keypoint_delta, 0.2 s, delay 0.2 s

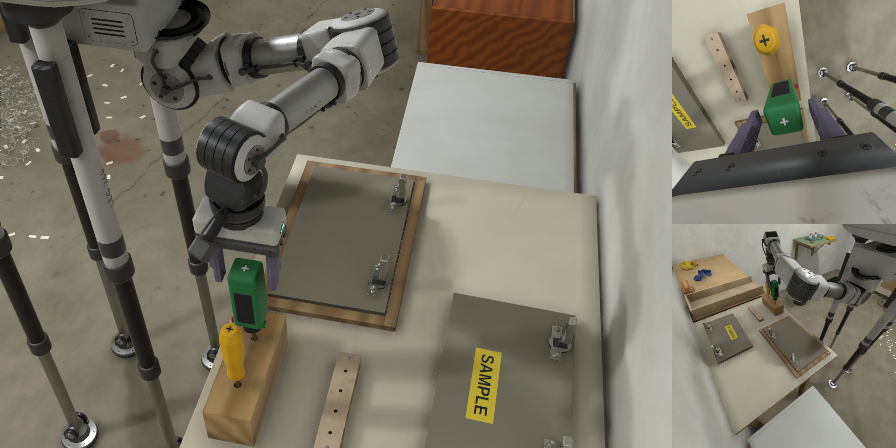R -124 789 703, 0 100 0, -98 0 21, 66. Base. Camera 999, 0 70 71, 100 0 0

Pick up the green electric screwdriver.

R500549500500500500500500500 B500500500
